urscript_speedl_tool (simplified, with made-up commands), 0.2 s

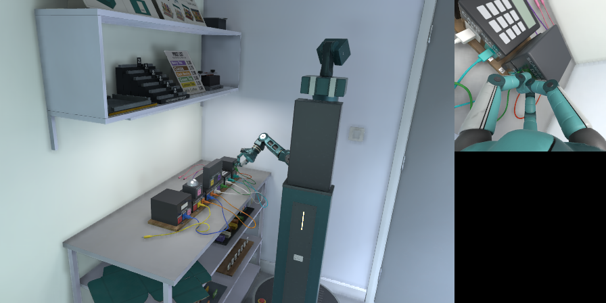R 88 708 2008, -71 65 27, 10 -28 95, 5, tips 0 -7 148, -16 -9 134, -7 4 149. Base. Camera 1671, 1 30 95, 100 -4 0

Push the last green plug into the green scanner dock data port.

speedl(in_tool([0.002, 0.014, -0.001, -0.06, -0.03, -0.08]), a=5)
rq_move(221)
set_thumb([0.000, 0.001, 0.005])
set_index([0.000, 0.000, 0.000])
set_middle([0.000, 0.000, 0.000])
set_base([0.000, 0.000, 0.00])
